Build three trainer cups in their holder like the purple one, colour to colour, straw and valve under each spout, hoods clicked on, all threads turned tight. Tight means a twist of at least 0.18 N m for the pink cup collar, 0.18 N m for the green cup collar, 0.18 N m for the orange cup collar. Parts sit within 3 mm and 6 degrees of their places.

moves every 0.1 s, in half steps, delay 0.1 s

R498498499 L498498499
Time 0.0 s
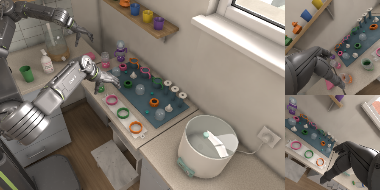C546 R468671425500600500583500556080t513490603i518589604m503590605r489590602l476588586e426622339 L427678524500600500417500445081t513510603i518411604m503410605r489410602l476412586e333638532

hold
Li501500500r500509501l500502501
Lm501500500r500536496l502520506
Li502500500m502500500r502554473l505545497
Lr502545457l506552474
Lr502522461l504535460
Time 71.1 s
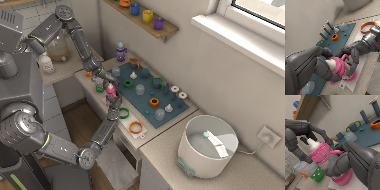C546 R466739481442514580581500559051t513508605i517572605m503573605r489572602l477569592e443721365 L466726481498600500400498494053t512493605i520428605m505428605r492466552l483467547e403641527

L498500499498594496500e473496508
L498500499497576498500r500500498l500499498e506468492
L500498500498568499500e519464486
L502498501498566499500e509498497
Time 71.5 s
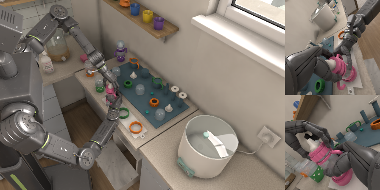C546 R466739481442514580581500559051t513508605i517572605m503573605r489572602l477569592e443721365 L465726481499600500412499548053t512493605i520428605m505428605r492466549l482467544e395643530

L503500499500570500500i499513499r500499499l500499499e495548511
Rt501525496r501496500 L499500497498574499500
L498500499498582499500
L498500499498600499500t499476496r500499499l500499499
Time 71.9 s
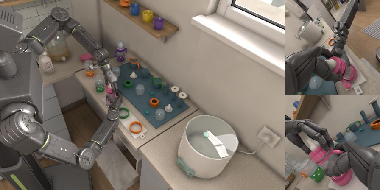C546 R466739481442514580581500559051t513508605i517572605m503573605r489572602l477569592e443721365 L466726482499600501439499579053t514494605i521429605m506428605r492466548l482466543e395646531

L499500497497620501500
L499500497497634501500e584532464
L499500497497640501500e601514449
L499500497500640500500r499499499
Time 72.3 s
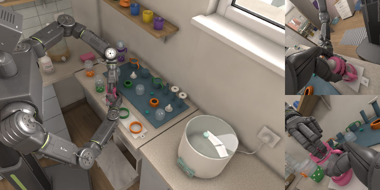C546 R467739481442514580581500559051t513508605i517572605m503573605r489572602l477569592e443721365 L466726482500600500504500600053t513493605i521429605m506428605r492465547l482465543e403655529

L501498496500630500500e603488431
L501498496502590501500
L499498497e545478465
Rt500525495 Le520492484
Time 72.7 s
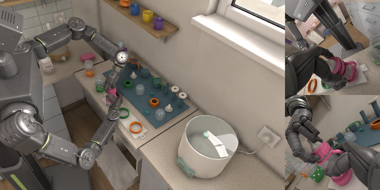C546 R467739480442514580581500559051t513508605i518572605m503573605r489572602l477569592e443721365 L466726482501600499566500575053t513494604i521429605m506428605r491464547l482465542e418654519

L496498499502504501500
hold
hold
L499498497t499483499i499509500m500509499
L499498497500502500500t500495500i500503500m500503500
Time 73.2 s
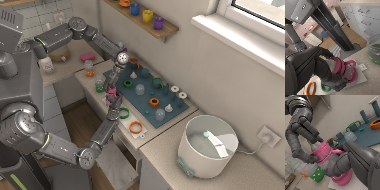C546 R467739481442514580581500559051t513508604i518572605m503573605r489572602l477569592e443721365 L466726482500600500568500573053t513494604i521429605m506428605r491464547l482465542e420652518

Lt500501500i500499500m500499500
L498498499500494500500t500501500i500499500m500499500
L498500499500460500500t500502500i500498500m500498500e480498516
L497500498500418500500t500502500i500498500m500498500
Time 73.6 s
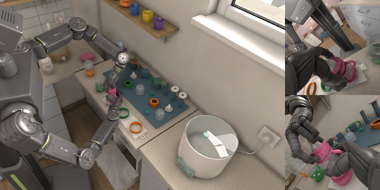C546 R467739481442514580581500559051t513508604i517572605m503573605r489572602l477569592e443721365 L466726482500600500568500573057t513496604i521427605m506426605r491464547l482465542e420653518

L497500498500388500500t500506500i500494500m500494500r500500501l500500501
L497498498500376500500t500505500i499494500r500501503l500501503
L498496499500374500500i499496500m500497500r500502506l501502505
L499496497500374500500t499500500i499499500r500500504l500501503e412498543
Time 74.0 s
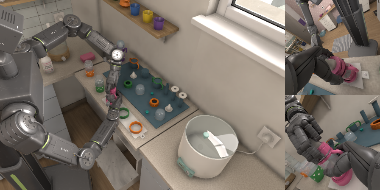C546 R466739481442514580581500559051t513508604i517572606m503573605r489572602l477569592e443721365 L466727482500600501520499598067t513500605i521422606m506421606r491464548l481465543e410652525

L498498496500374500500r500500502l501502503e416504536
L498498496499376497500r500500502l501501502e426504528
L498498496499384497500l501501502e441500521
L497496493498392496500e454518515
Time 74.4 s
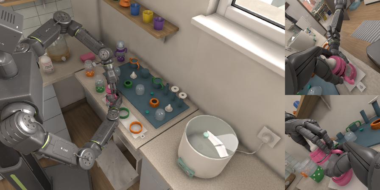C546 R466739481442514580581500559051t512508604i517572606m503573605r489572602l477569592e443721365 L466727482498600502449498586068t512501605i520420606m506421606r491465552l482468548e396652531

Re502500501 L498496492499394497500r500500502l500500501e465540510
L499496494499386497500l500500501
L501496498501378496500
L503494499501372496500
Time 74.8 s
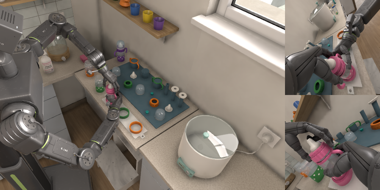C546 R466739481442514580581500559051t512508604i517572606m503573605r489572602l477569592e443721365 L465727482497600500407497538068t512501605i520420606m506421606r491466554l482468549e389656533

L504494498503374495500e566524479
L502496497502380497500e589510467
Re499500504 L501498491501386498500r500501501e620452450
L498500492502386501500e649382416
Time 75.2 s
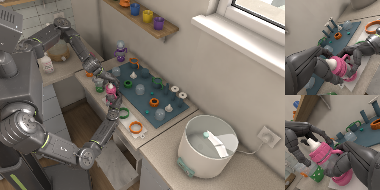C546 R466739481442514580581500559051t512508604i517572606m503573605r489572602l477569592e443721365 L466727482499600499406499466068t512501605i520420606m506421606r491466555l482468550e397661531

L500496500504382501500e655348384
L500492507509376501500e637356365
L500492507509378501500e603400376
L498492503506412502500e563446415
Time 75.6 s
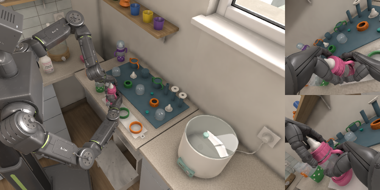C546 R467739481442514580581500559051t512508604i517572606m503573605r489572602l477569592e443721365 L466727481500600497448498414068t512501605i520420606m506421606r491467556l482468550e421641516

Le531478456
hold
L497498501
hold
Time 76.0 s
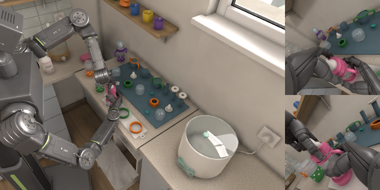C546 R467739480442514580581500559051t512508604i517572606m503573605r489572602l477569592e443721365 L466727482500600499485499401068t512501605i520420606m506421606r491467556l482468550e429634505

hold
hold
hold
L498500499
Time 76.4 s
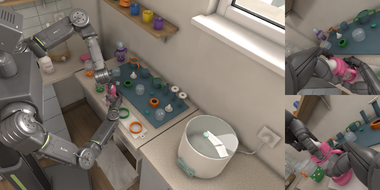C546 R466739481442514580581500559051t512508604i517572606m503573605r489572602l477569592e443721365 L466727482500600500484500401068t512501605i520420606m506421606r491467556l482468550e429634505

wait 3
Lt500497500i500502500m500502500e503494492
Lt500492500i500507500m500508500
L499498497500502500500t500488500i500511500m500512500
L499498497500508500500t500489500i500511500m500512500e501492496
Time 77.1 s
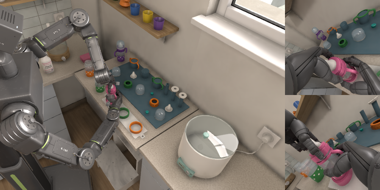C546 R466739481442514580581500559051t512508604i517572606m503573605r489572602l477569592e443721365 L466727482500600500484500401059t512496605i520425606m506425606r491467556l482468550e429634504

L498498499500546500500t500501500i500507500m499500500e487484508
L498500499500590500500t501491500i500501500m499504499r500500499
L498500496500624500500t501480499i499505500m500508498r500500497l500499498e439500567
L496500495498638499500t501472496i499508499m500511497l501500498e406534603
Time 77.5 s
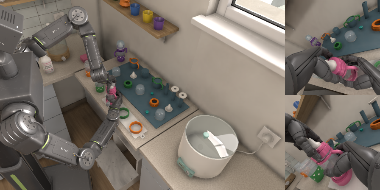C546 R467739480442514580581500559051t512508604i517572606m503573605r489572602l477569592e443721365 L466727482499600500454500411055t513496605i520429606m505428606r491467555l482468550e427631505

L496500495498640499500i499509499m500511498e374564625
L497500498498640499500t500474496i499511499m500513498r500500498l501499498e360582618
L496500499498640499500i499512499r500500498l501500498e365576593
L496500499499636497500t501476496r500500498e389556563
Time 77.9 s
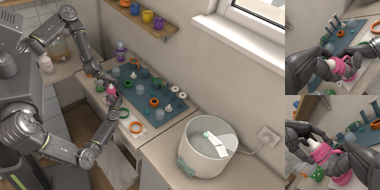C546 R467739481442514580581500559051t512508604i517572605m503573605r489572602l477569592e443721365 L466727481498600500404498473053t512493605i520428605m505427605r492467552l483467547e409639523

L498498499498616496500r500500498l500500498e430526533
L499498497498592496500
Rt502525496m501493500 L499498497497574498500r500500498l500500498e506464492
L498498499498566499500e519464486
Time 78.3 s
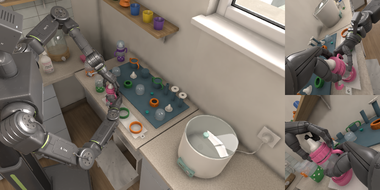C546 R466739481442514580581500559051t512508604i517572606m503573605r489572602l477569592e443721365 L465727481499600501408499538053t512493604i520428605m505427605r492467550l482467545e395645531

L503498499498566499500e513496494
L503498499498568499500r500499499l500499499
L499498497498570499500e494570513
L495498497498574499500
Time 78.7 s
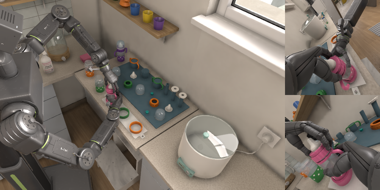C546 R467739481442514580581500559051t513508604i518572606m504573606r489572602l477569592e443721365 L466727481499600501429499571053t514494604i520429605m505428605r492466549l482467543e397642530

L495498497498592499500t499474496r500499499l500499500
L495498497498614499500
L498498496497632501500e580536466
L498498496497638501500e595520455
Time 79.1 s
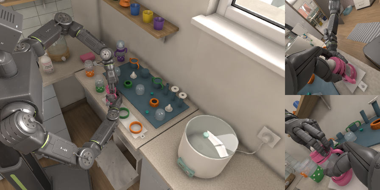C546 R467739481442514580581500559051t513508604i518572606m504573606r489572602l477569592e443721365 L465727482500600501478499597053t513494604i520429605m505428605r492465548l482466543e399653530

L498498496499640502500e602506443
L498498496500638500500r500499499e605492432
L497498498500604500500
L497496498502560501500t493474496m502511498
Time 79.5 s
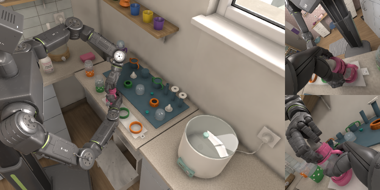C546 R467739481443514581581500558051t513508605i518572605m504572606r490572602l477569592e443721365 L466727482501600500554500584052t519494604i519429605m504429605r492465547l482465543e414655522

Rt500526495 Lt488475496
Lt485475495
Lt484475495i501511499
L497498498t483475495
